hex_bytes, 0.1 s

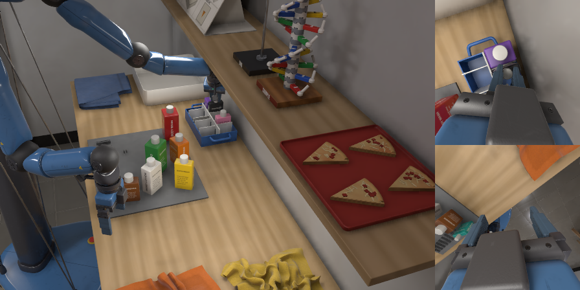R -270 939 896, 0 100 0, -18 0 -98, 94. L 33 996 1719, 7 89 45, 99 0 -17, 21. Base. Camera 1133, 2 59 81, 100 -4 0

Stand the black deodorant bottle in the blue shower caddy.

8008008008008008000007F98048028008008009CA800800800
